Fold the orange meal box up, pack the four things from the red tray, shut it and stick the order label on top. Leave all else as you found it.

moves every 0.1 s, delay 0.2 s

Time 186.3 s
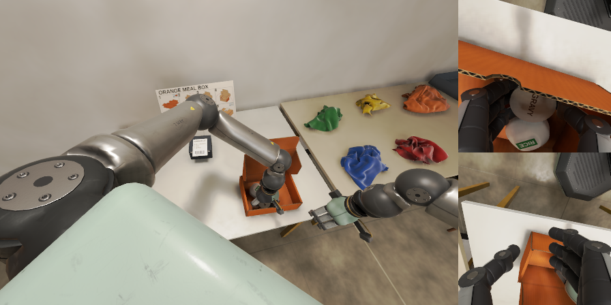C553 R589652301490598518412500452040t500470645i523528647m500528647r477528647e638561232 L542686323500600500407500464045t500531645i523476646m500468647r477476646e484575346 E532553

Lt500501500i500498500m500499500r500498500
Lt500501500i500498500m500499500r500498500
Lt500505500i500494500m500495500r500494500
Lt500509499i500488500m500492499r500489500
Lt500511500i500486501m500490500r500486501
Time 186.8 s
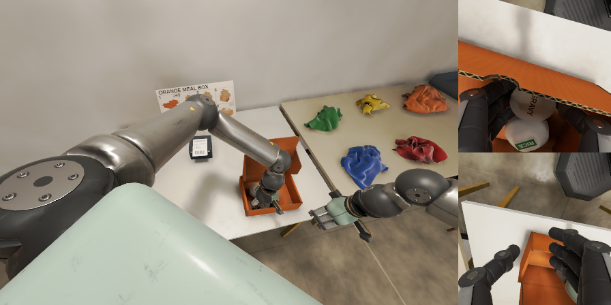C553 R589652301490598518412500452040t500470645i523528647m500528647r477528647e638561232 L542686323500600500407500464050t500533645i523474646m500466647r477473646e484575346 E532553

Lt500508500i500488501m500494500
L499499500i500493500m500498500
Lr500497500
L499493500
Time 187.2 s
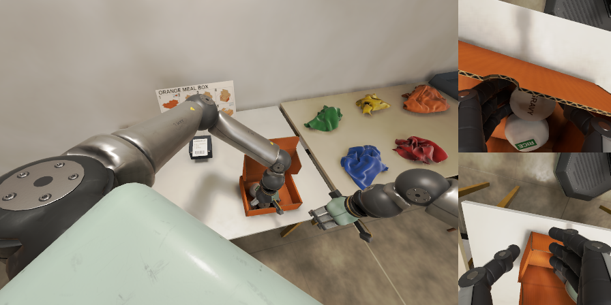C553 R589652301490598518412500452040t500470645i523528647m500528647r477528647e638561232 L542686323500600500407500464067t500542645i523460647m500457647r477461647e484575346 E532553

L499484499
L500475499
L499468499e497480507
L499461500e499475507
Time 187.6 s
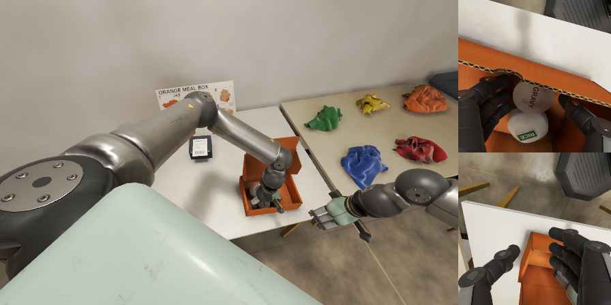C553 R589652301490598518412500452040t500470645i523528647m500528647r477528647e638561232 L542681323500600500407500464067t500543645i523459646m500458647r477459647e483573347 E532553

L499455499
L499461497
L498474494500499500500
L490486491500498500500
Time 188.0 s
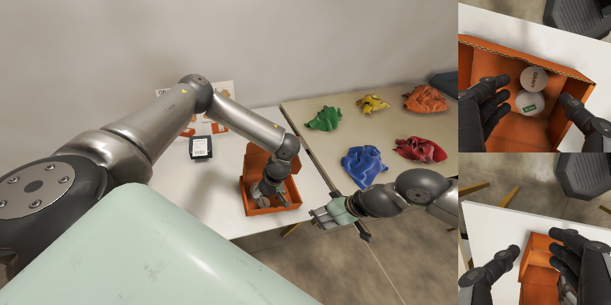C553 R589651301490598518412500452040t500470645i523528647m500528647r477528647e638561232 L542664323500600501407501464067t500543645i523459646m500458647r477459647e482563350 E532553

L477494490e488488505
L460497490500498501500e477485508
L448497489499497500500e464491508
L441498490499498500500e455496507
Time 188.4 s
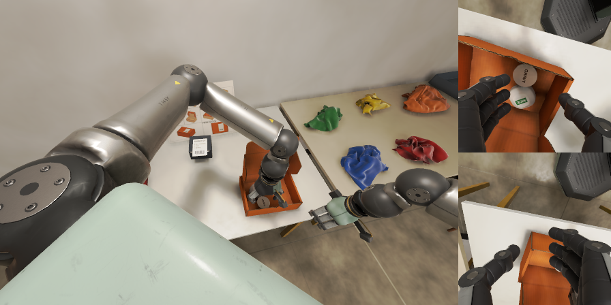C553 R589651301490598518412500452040t500470645i523528647m500528647r477528647e638561232 L535659320500600501408501462067t500543645i523459646m500458647r477459647e479558352 E532553

L438498494500498500500
L438499501500498500500
L439499509500498501500
L442500516500498501500
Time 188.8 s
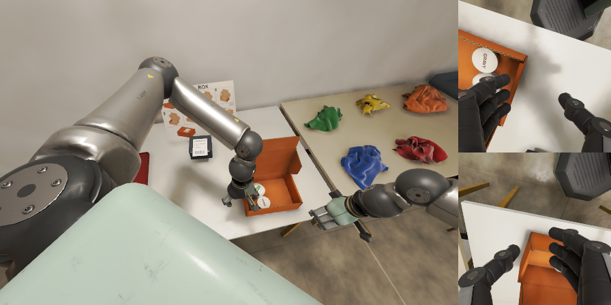C553 R590651301490598518412500452040t500470645i523528647m500528647r477528647e638561232 L507658317501600500409501458067t500543645i523459646m500458647r477459647e453555355 E532553

L443500520500498500500
L443500522
L442500523500499501500
L442500523501498501500
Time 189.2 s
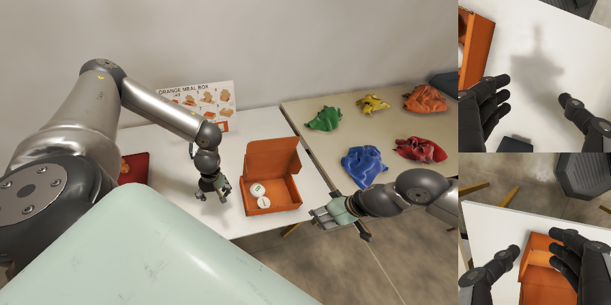C553 R590651301490598518412500452040t500470645i523528647m500528647r477528647e639561231 L486658324501600500410500456067t500543645i523459646m500458647r477459647e429554350 E532553

L443500522
L444500522500498500500
L443499523
L444499522501498501500
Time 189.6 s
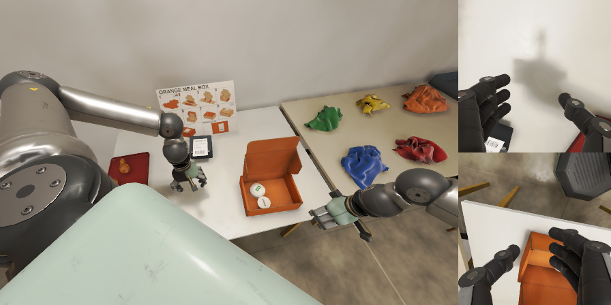C553 R590651301490598518412500452040t500470645i523528647m500528647r477528647e639561232 L458658336500600500412500453067t500543645i523459646m500458647r477459647e393552328 E532553

L443500522
L444500522500499501500e478500464
L445499521500499500500
L444499522500498500500
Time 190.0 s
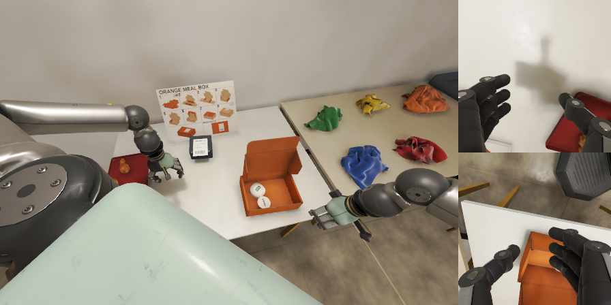C553 R590651301490598518412500452040t500470645i523528647m500528647r477528647e639561232 L437658345500600500412500452067t500543645i523459646m500458647r477459647e383551314 E532553

L444500521
L443499522501498501500
L445499521e497501491
L444499521e499504497
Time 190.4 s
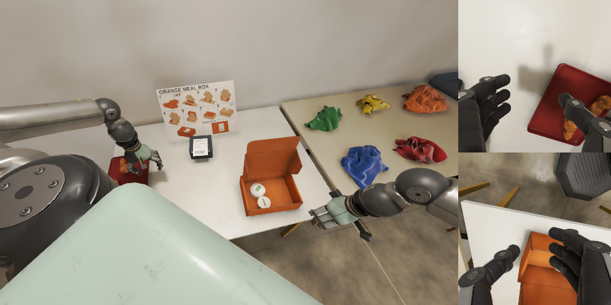C553 R590651301491598518412500452040t500470645i523528647m500528647r477528647e639561232 L410659356500600500414500449067t500543645i523459646m500458647r477459647e376550301 E532553

L443499522500498500500
L444499521
L445500521501498501500
L451503520
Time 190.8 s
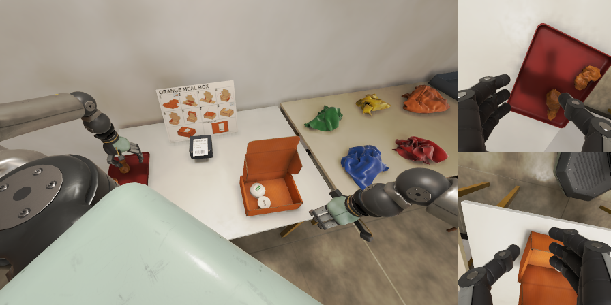C553 R590651301491598518412500452040t500470645i523528647m500528647r477528647e639561232 L388659365501600499415501447067t500543645i523459646m500458647r477459647e376551300 E532553

L462508514
L476514508
L490520503
L498518500
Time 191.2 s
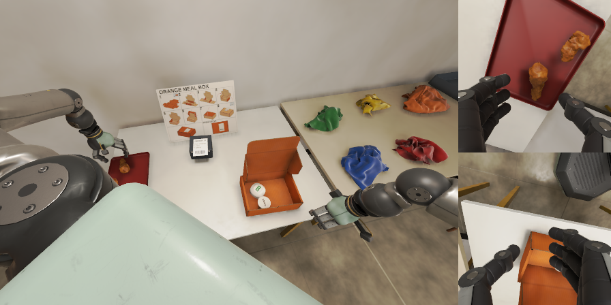C553 R590651301491598518412500452040t500470645i523528647m500528647r477528647e639561232 L370662372501600500416501446067t500543645i523459646m500458647r477459647e380551308 E532553

L501508498
hold
hold
hold
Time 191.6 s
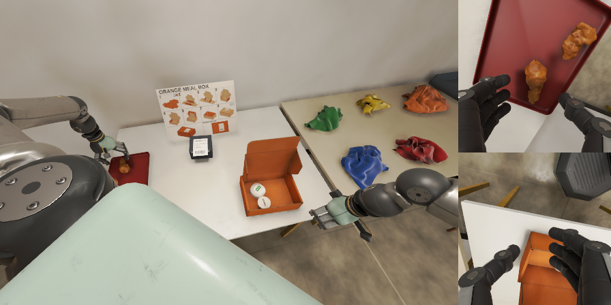C553 R590651301491598518412500452040t500470645i523528647m500528647r477528647e639561231 L368668373500600500416500446067t500543645i523459646m500458647r477459647e382552312 E532553

hold
hold
L502499499
hold
hold
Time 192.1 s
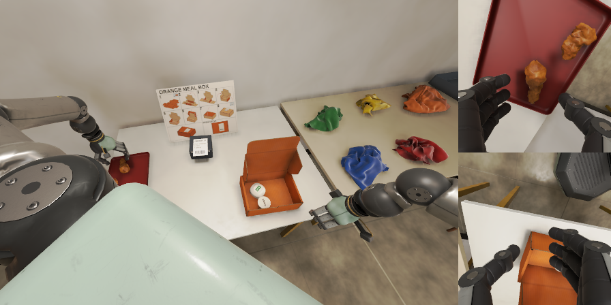C553 R590651301491598518412500452040t500470645i523528647m500528647r477528647e639561232 L368668373500600500416500446067t500543645i523459646m500458647r477459647e382552312 E532553

hold
L499509498t500496500i500504500m500503500r500503500
L498519498t500495500i500505500m500505500r500505500
L498524498i500505500
L499523498t500496500i500504500m500505500r500504500
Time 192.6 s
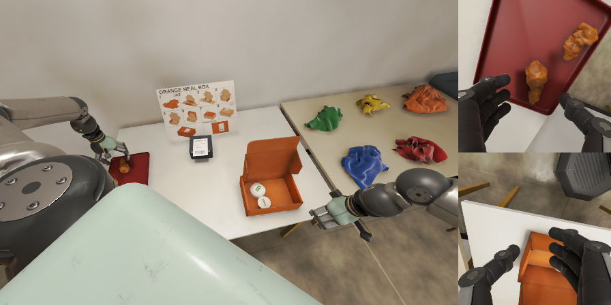C553 R590651301491598518412500452040t500470645i523528647m500528647r477528647e639561232 L368669373500600500416500446067t500543645i523459646m500458647r477459647e383552313 E532553

L500522498t500497500i500502500m500502500r500502500
L500521498t500499500
L501519498500500500500t500498500i500501500m500501500r500501500
L500517499t500499500
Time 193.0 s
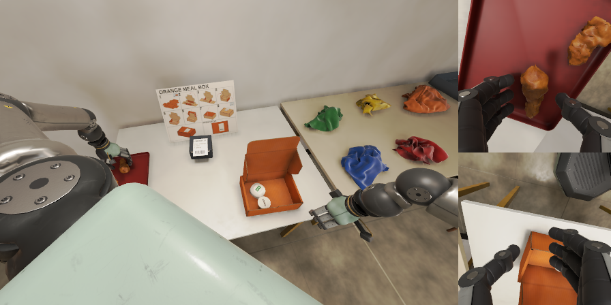C553 R590651301491598518412500452040t500470645i523528647m500528647r477528647e639561231 L368681372500600500416500446057t500538645i523464646m500464647r477464647e388556321 E532553

L500509499e505511504
Le501504500
L499499497
Lm500501500
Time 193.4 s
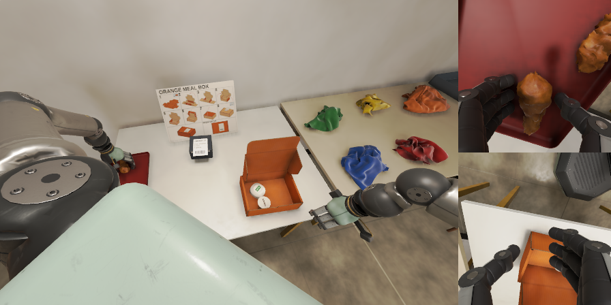C553 R590651301491598518412500452040t500470645i523528647m500528647r477528647e639561231 L368687373500600500416500446055t500537645i523465646m500465647r477465647e391559323 E532553

hold
Lt500498500i500502500m500502500r500502500
L500498499t500495500i500505500m500506500r500506500
L500497499t500491500i500508500m500509500r500509500
Lt500489500i500511500m500511500r500511500
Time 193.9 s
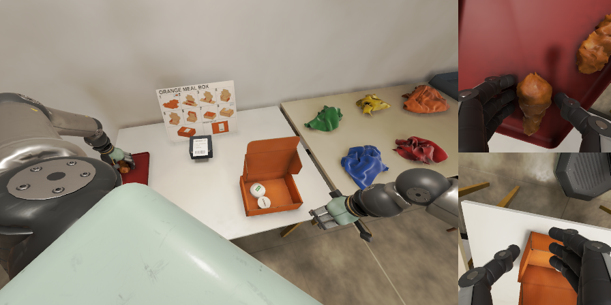C553 R590651301491598518412500452040t500470645i523528647m500528647r477528647e639561232 L368687372500600500416500446052t500536645i523466647m500466647r477466647e391559323 E532553

Lt500488500i500512500m500512500r500512500
Lt500499500i500499500m500501500r500500499
Lt500496498i500500499m500502498r500499499
Lt500492497i500501499m500503498r500499499
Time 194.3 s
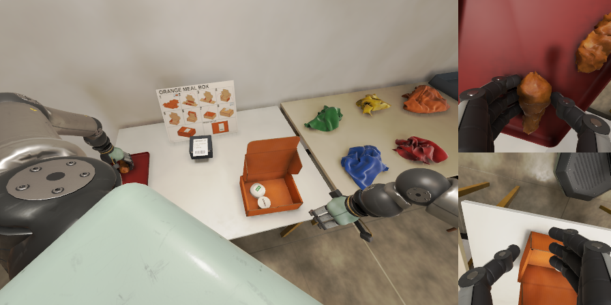C553 R590651301491598518412500452040t500470645i523528647m500528647r477528647e639561232 L368687372500600500416500446040t500530646i523473647m500473648r477476647e390558323 E532553

Lt500491497i500503499m500505498r500502499
Lt500491498i500505499m500507499r500504500
Li500506499r500504499
hold
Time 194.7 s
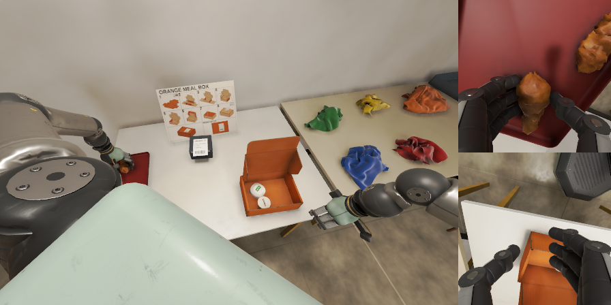C553 R590651301491598518412500452040t500470645i523528647m500528647r477528647e639561231 L368687372500600500416500446039t500529645i523472647m500472647r477475646e391559323 E532553

L500498498
hold
hold
hold
L501489499
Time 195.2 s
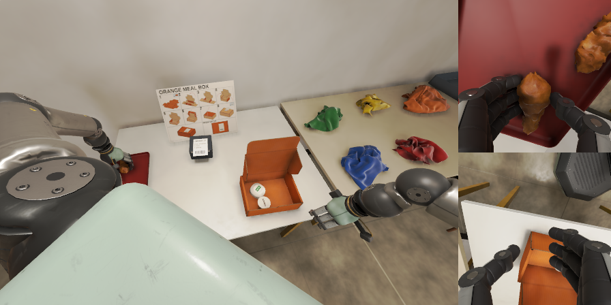C553 R590651301491598518412500452040t500470645i523528647m500528647r477528647e639561231 L367687372500600500416500446039t500529645i523473647m500473647r477476646e390558323 E532553

L501479499
L500470499
L500463498
L505456496
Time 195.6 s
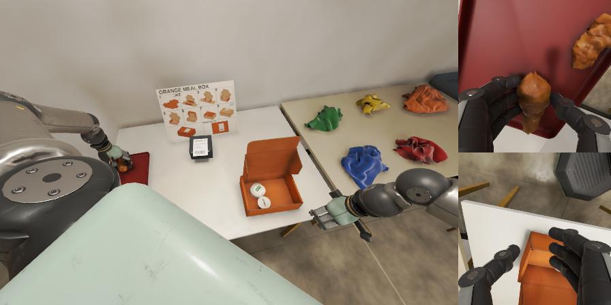C553 R590651301491598518412500452040t500470645i523528647m500528647r477528647e639561231 L368681372500600500416500446039t500529645i523473647m500473647r477476646e388556321 E532553

L513455494500502500500
L528466488500505500500
L544482481500508500500
L554492478500510500500
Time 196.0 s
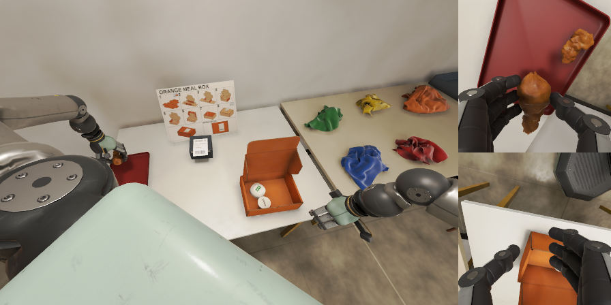C553 R590651301491598518412500452040t500470645i523528647m500528647r477528647e639561232 L372664371500600501415500448039t500529645i523473647m500473647r477476646e381550310 E532553

L557496477500511500500
L558498477499511500500
L559498475499511499500
L559498475500510499500
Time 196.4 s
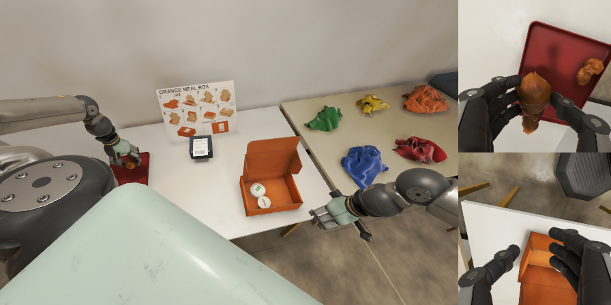C553 R590651301491598518412500452040t500470645i523528647m500528647r477528647e639561232 L394661362499600501408500462039t500529645i523473647m500473647r477476646e377546303 E532553

L559498475500510500500
L559497476500511500500
L558497476500511499500
L559498475499511499500
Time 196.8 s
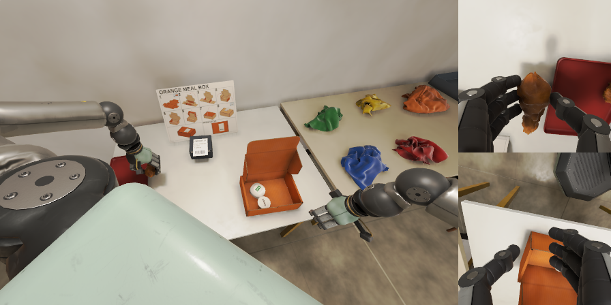C553 R590651301491598518412500452040t500470645i523528647m500528647r477528647e639561232 L423660350499600501402499479039t500529645i523473647m500473647r477476646e379547307 E532553

L558498476499511500500
L558497476500511500500
L559497475500511499500
L558497476500510499500e539513543
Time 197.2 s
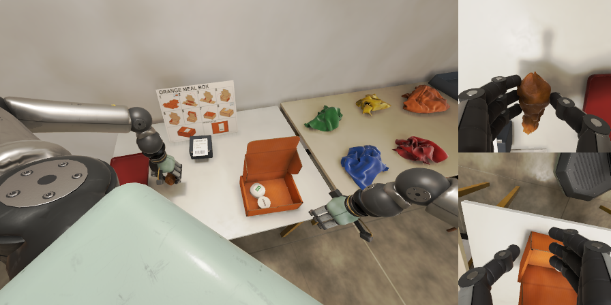C553 R590651301491598518412500452040t500470645i523528647m500528647r477528647e639561232 L448659340500600500400500496039t500529645i523473647m500473647r477476646e387552320 E532553

L557497476500510500500
L557497477500511500500
L559498474499511500500
L558497475499511500500e570512537
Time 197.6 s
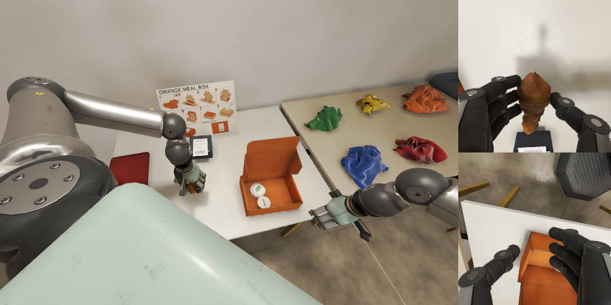C553 R590651301491598518412500452040t500470645i523528647m500528647r477528647e639561232 L473659330500600500401500512039t500529645i523473647m500473647r477476646e406558338 E532553

L559497474500511499500e580498534
L559497477500511499500e584489527
L559498481500512500500e584487518
L561498488500513500500e579490508
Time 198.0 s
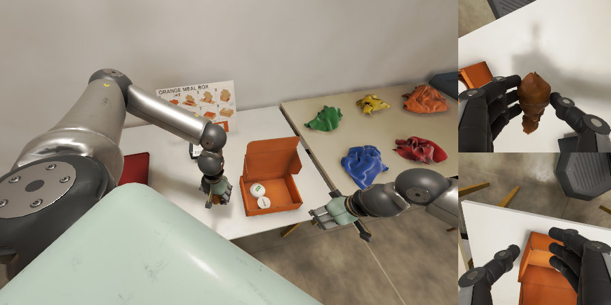C553 R590651301491598518412500452040t500470645i523528647m500528647r477528647e639561232 L495658320500600500403500526039t500529645i523473647m500473647r477476646e430560350 E532553

L561499495500515500500e566495501
L561500502500516499500e556498496
L561501509500517499500
L557501518500516499500
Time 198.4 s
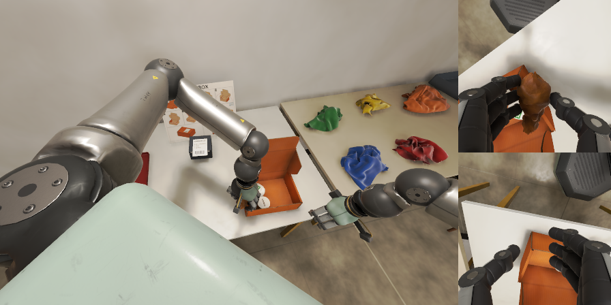C553 R589651301490598518412500452040t500470645i523528647m500528647r477528647e638561232 L524658317500600500412500548039t500529645i523473647m500473647r477476646e469556354 E532553

L554503525500514499500
L545504536500511499500
L535507544500508500500
L524515540501505499500
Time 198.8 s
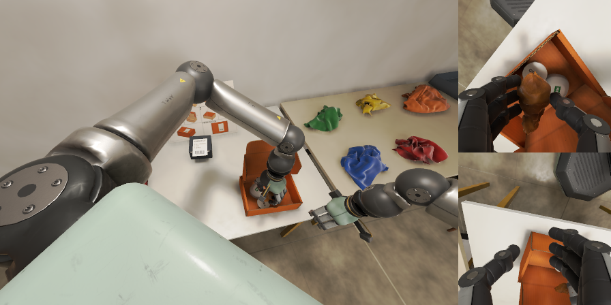C553 R589651301490598518412500452040t500470645i523528647m500528647r477528647e638561232 L547660328500600500424500565039t500529645i523473647m500473647r477476646e485556350 E532553

L513524527501503499500
L505532514
L500535504
L498529499
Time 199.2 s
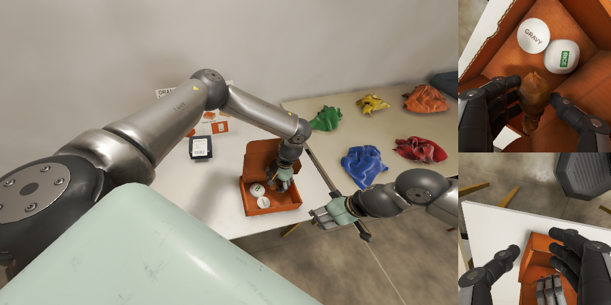C553 R589651300490598518412500452040t500470645i523528647m500528647r477528647e638561231 L555670341499600500428500569039t500529645i523473647m500473647r477476646e492561346 E532553

L498522500
L499517499
L498516499
L499514500
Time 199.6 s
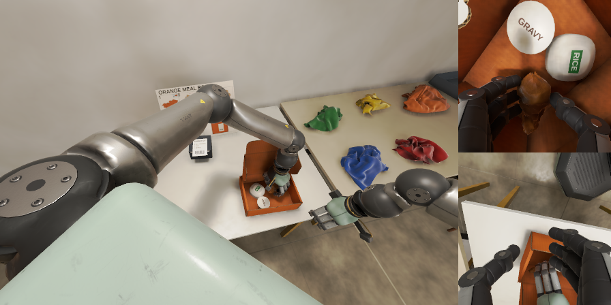C553 R589651300490598518412500452040t500470645i523528647m500528647r477528647e638561232 L555681341500600500428500569039t500529645i523473647m500473647r477476646e493568344 E532553

L498513499
L498507499
hold
hold
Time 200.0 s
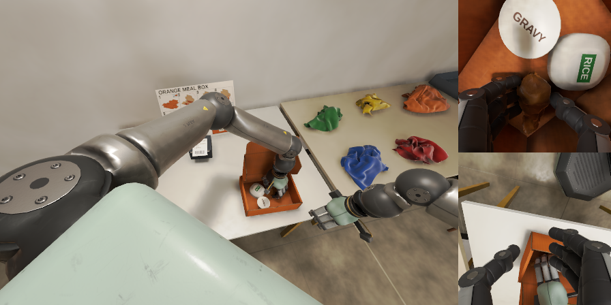C553 R589651300490598518412500452040t500470645i523528647m500528647r477528647e638561231 L555686341500600500428500569039t500529645i523473647m500473647r477476646e494571343 E532553

hold
L499499500
Lt500494499i500503499m500505499r500501500
Lt500498500i500501500m500502500
Lt500501500i500499500m500499500r500499500
L499499499
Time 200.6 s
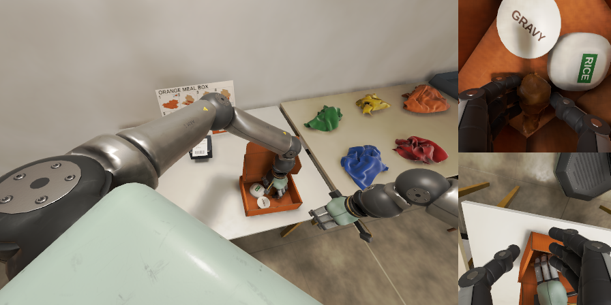C553 R589651300490598518412500452040t500470645i523528647m500528647r477528647e638561232 L555686341500600500428500569039t500529645i523473646m500473647r477476646e494572343 E532553

Lt500501500i500499500m500499500r500499500
Li500499500m500499500r500498500
Lt500503500i500497500m500497500r500496500
Lt500506500i500493500m500493500r500491500
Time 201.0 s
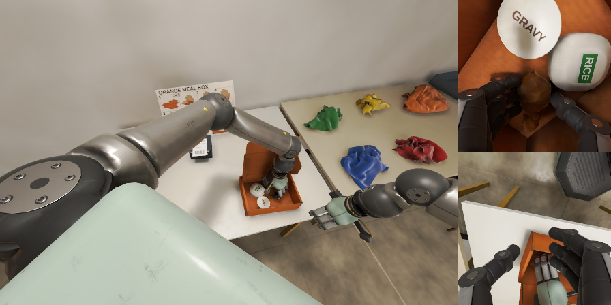C553 R589651300490598518412500452040t500470645i523528647m500528647r477528647e638561232 L555686341500600500428500569041t500530645i523472647m500472647r477475646e494572343 E532553

Lt500508500i500493500m500492500r500490500
Lt500506500
Li500497500m500497500
hold
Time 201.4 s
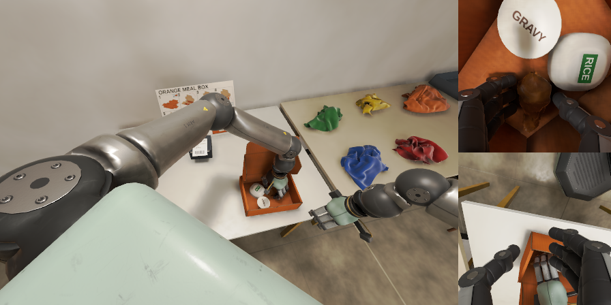C553 R589651300490598518412500452040t500470645i523528647m500528647r477528647e638561232 L555686341500600500428500569055t500537645i523465647m500464647r477466646e494572343 E532553

L499498499
L499489499
L499479500
L499469500
L498463499
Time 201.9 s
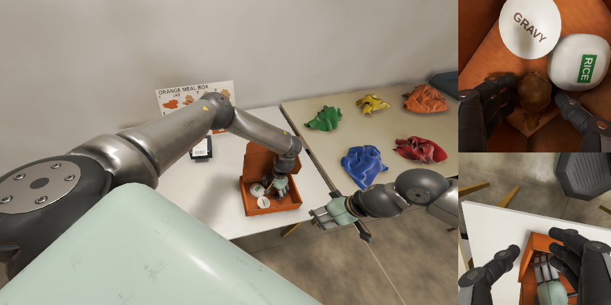C553 R589651300490598518412500452040t500470645i523528647m500528647r477528647e638561232 L555685341500600500428500569057t500538645i523464647m500464647r477464646e494571343 E532553

L497457496e495474508
L494456491e493472508
L486466476500499500500
L476481462500498501500
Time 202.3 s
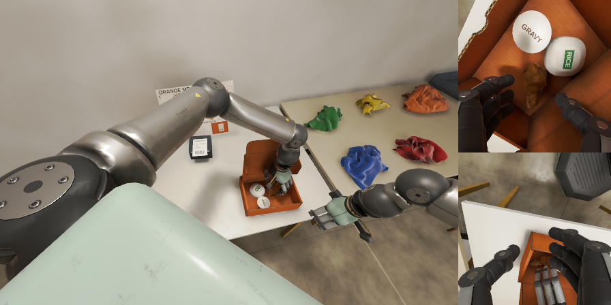C553 R589651300490598518412500452040t500470645i523528647m500528647r477528647e638561231 L555670340500600500428500569057t500538645i523464647m500464647r477464646e491562347 E532553

L466489457500497501500
L457493460499496500500
L449496470499495500500e468499509
L441497479500494500500
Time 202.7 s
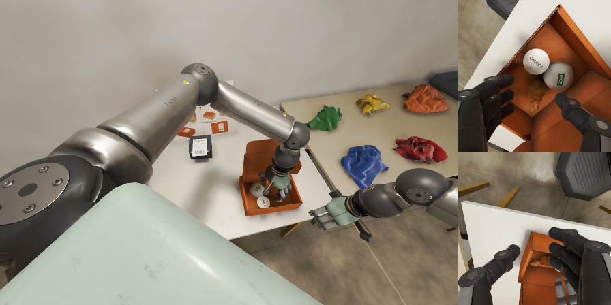C553 R589651301490598518412500452040t500470645i523528647m500528647r477528647e638561232 L544659325500600501425499566057t500538645i523464647m500464647r477464646e481557351 E532553

L439497487500493500500
L438498491499493501500
L437499496499494501500
L437500501500494500500
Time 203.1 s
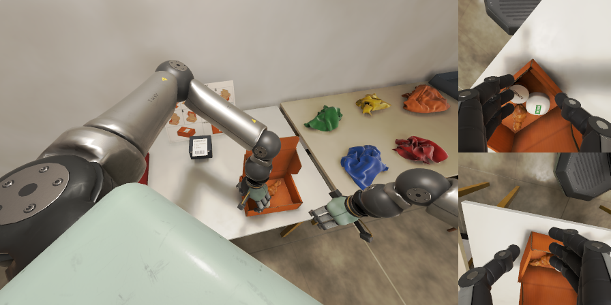C553 R590651301490598518412500452040t500470645i523528647m500528647r477528647e638561232 L522658317501600501420500560057t500538645i523464647m500464647r477464646e467557354 E532553

L438500506500495500500e431496491
L439500509500496501500e428494485
L440500512500496501500e425494476
L440500512500495500500e423493465
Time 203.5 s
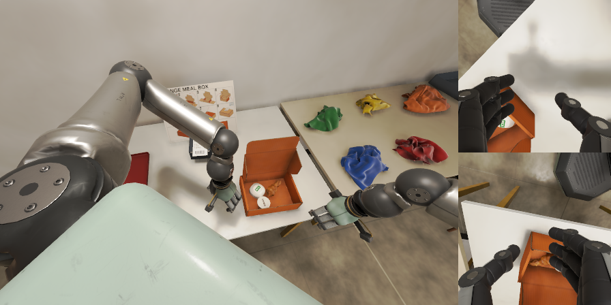C553 R590651301490598518412500452040t500470645i523528647m500528647r477528647e639561232 L495658317500600500415500553057t500538645i523464647m500464647r477464646e439556353 E532553

L439500512500495500500
L438500512500496500500
L439500512501496501500
L439500512501495501500
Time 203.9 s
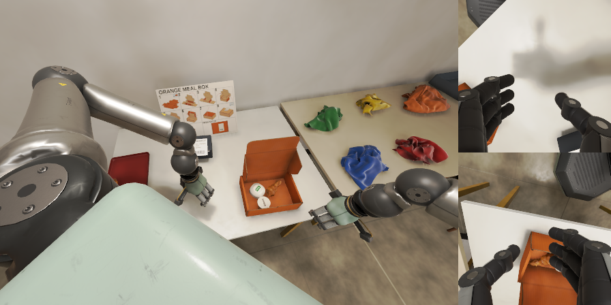C553 R590651301490598518412500452040t500470645i523528647m500528647r477528647e639561231 L470658323500600500412501547057t500538645i523464647m500464647r477464646e405554338 E532553

L438500513500495501500
L438500512500496500500e467497437
L439499512501496500500e475498442
L441499512501495501500e484498454
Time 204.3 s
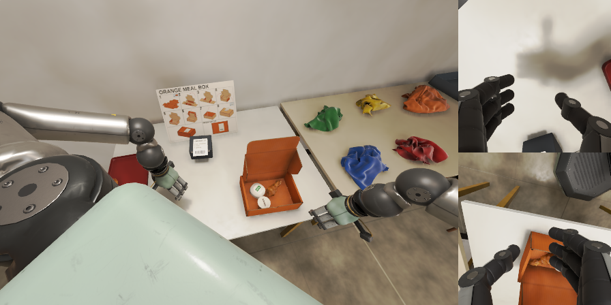C553 R590651301491598518412500452040t500470645i523528647m500528647r477528647e639561232 L444658329500600500409500541057t500538645i523464647m500464647r477464646e381551311 E532553

L440500512500495501500e488496462
L439500512500496501500e492497468
L441500511501496501500e495499474
L441499512501496500500
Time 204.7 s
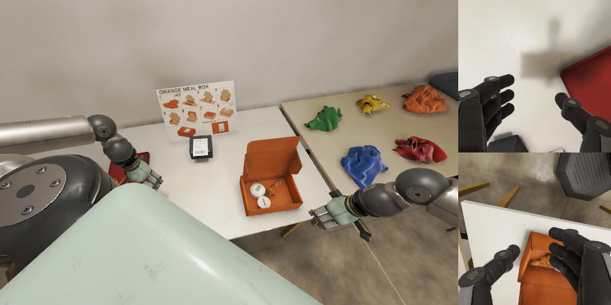C553 R590651301491598518412500452040t500470645i523528647m500528647r477528647e639561232 L417658335500600500406501535057t500538645i523464647m500464647r477464646e372550289 E532553

L441499511500496500500
L441499511500495501500e500498497
L441500511501495501500e499499501
L443501511501496501500e501500506
